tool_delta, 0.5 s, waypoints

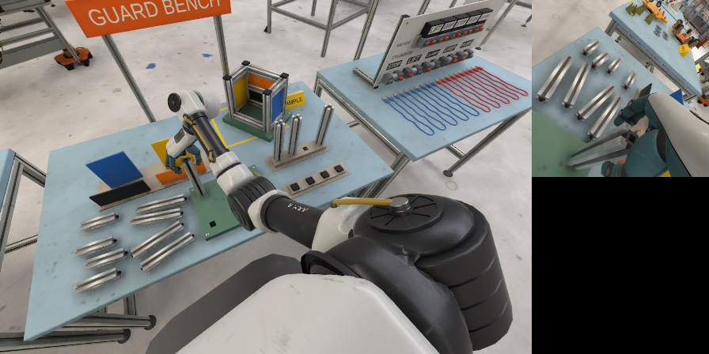R -259 564 439, -1 100 -1, -90 -1 -44, 49, tips 15 14 124, 23 79 126, 6 79 126, -10 40 63, -21 39 59. Base. Head -35 55. Camera 766, 0 82 57, 100 0 0

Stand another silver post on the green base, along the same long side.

R500497446500500502499t500501500i500500500m500500500r500500502l500500501 B500500500 E500500
